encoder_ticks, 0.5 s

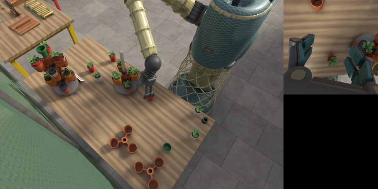R joints 134 33 41 117 102 57 90, 698 -160 254, 21 -9 -97, -38 -93 0, 84. Torso joints 580. Base. Camera 1122 173 1129, -39 -32 -86, -63 78 0
3573,2418,2509,3376,3204,2697,3077,84,580,0,0,2048

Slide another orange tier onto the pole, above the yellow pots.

3483,2295,2564,3251,3199,2676,3074,84,581,0,0,2048
